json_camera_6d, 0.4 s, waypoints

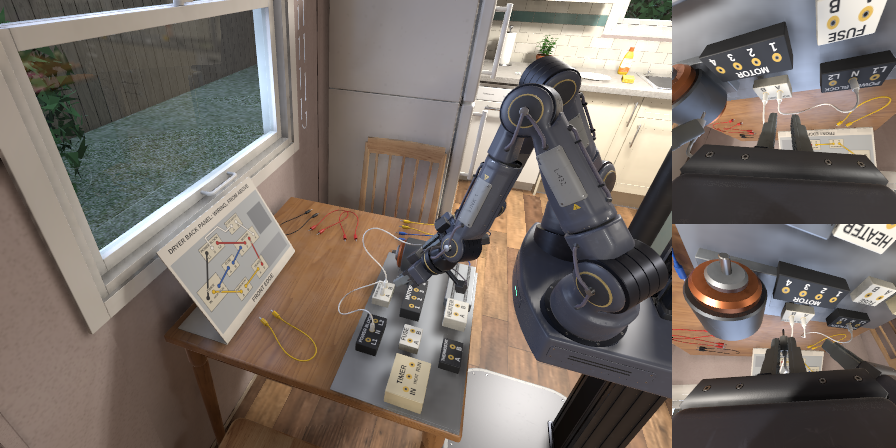R 252 80 1113, -66 62 43, -1 57 -82, 11. L 176 149 1045, -47 44 76, -65 42 -64, 19. Base. Camera 837, 2 -83 -56
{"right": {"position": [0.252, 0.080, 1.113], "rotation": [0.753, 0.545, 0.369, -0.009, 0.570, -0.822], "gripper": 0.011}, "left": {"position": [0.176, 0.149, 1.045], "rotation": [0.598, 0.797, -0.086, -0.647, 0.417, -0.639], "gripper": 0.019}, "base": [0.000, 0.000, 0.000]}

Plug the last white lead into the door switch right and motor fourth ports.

{"right": {"position": [0.258, 0.138, 1.142], "rotation": [0.752, 0.549, 0.366, -0.011, 0.565, -0.825], "gripper": 0.000}, "left": {"position": [0.161, 0.148, 1.026], "rotation": [0.586, 0.804, -0.100, -0.667, 0.408, -0.624], "gripper": 0.019}, "base": [0.000, 0.000, 0.001]}
